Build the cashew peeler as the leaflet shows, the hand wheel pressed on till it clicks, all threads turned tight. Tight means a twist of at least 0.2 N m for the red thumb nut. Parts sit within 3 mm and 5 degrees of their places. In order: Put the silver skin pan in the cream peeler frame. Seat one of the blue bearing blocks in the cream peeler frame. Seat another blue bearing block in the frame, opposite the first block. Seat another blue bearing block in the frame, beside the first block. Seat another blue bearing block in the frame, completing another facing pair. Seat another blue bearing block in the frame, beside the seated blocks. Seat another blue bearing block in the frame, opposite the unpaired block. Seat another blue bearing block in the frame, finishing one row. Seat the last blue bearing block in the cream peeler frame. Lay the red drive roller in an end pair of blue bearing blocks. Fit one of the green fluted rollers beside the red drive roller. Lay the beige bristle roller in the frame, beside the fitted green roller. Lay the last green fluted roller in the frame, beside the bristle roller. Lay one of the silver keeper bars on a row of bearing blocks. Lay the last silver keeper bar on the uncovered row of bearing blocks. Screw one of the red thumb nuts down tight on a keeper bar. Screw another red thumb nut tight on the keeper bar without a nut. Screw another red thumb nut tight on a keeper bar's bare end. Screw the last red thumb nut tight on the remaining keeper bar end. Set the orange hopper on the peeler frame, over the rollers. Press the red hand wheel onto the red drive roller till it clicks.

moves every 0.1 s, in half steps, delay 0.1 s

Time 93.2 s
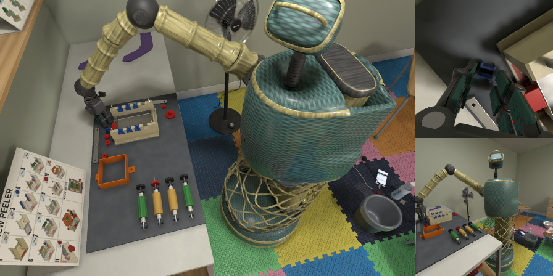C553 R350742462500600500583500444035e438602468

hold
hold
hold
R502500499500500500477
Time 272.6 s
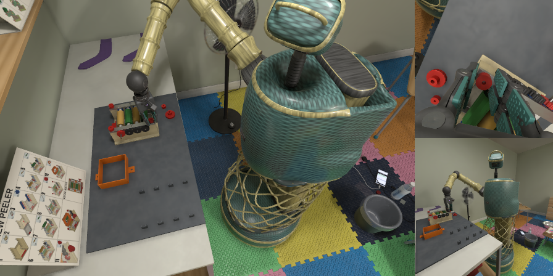C553 R421718444500600500419500442029e466605540

hold
R502500499500498500500
hold
R500500497500510500470
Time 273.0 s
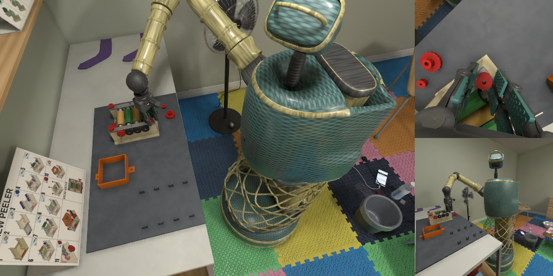C553 R421718443500600500435500424029e465608542

R500500500500548500500
R500498500500584500500e506470482
R502498499500602500500e507466476
R502498499502606499500e507462471
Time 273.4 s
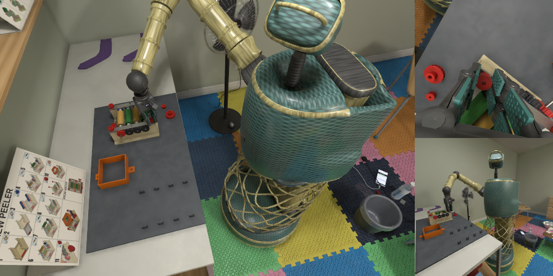C553 R421719444500600500409500459022e466602539

R502498499502606499500
R502498499502608499500e511456463
R502498499502608499500e510454458
R502498499502610499500e510450453
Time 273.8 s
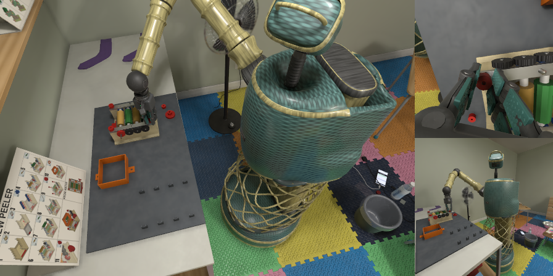C553 R421719444500600500404500529022e468595533

R502498499502612499500e511448447
R502498499502612499500
R502498499502612499500e514444432
R502498499502614499500
